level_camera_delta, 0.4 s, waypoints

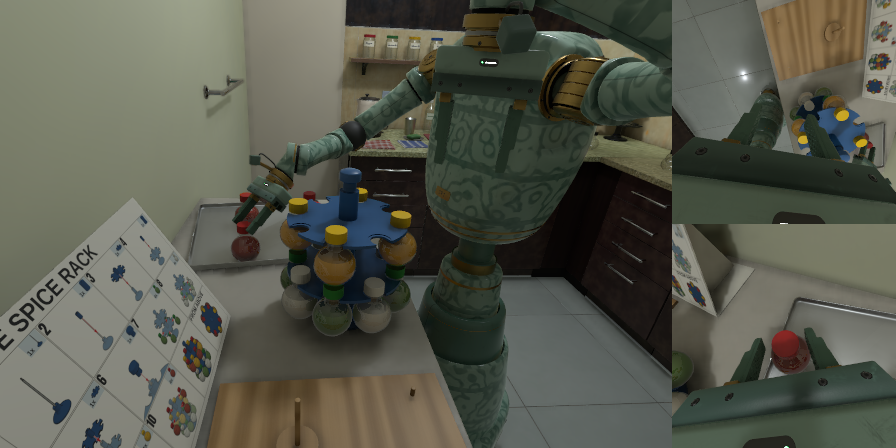R -204 410 855, -56 66 -50, -67 0 74, 56. L 168 119 461, -1 100 0, -93 -1 37, 60. Base. Camera 510, 2 42 91, 100 -4 0

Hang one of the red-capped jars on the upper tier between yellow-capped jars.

R500501500500500500460 L500500500 B500500500
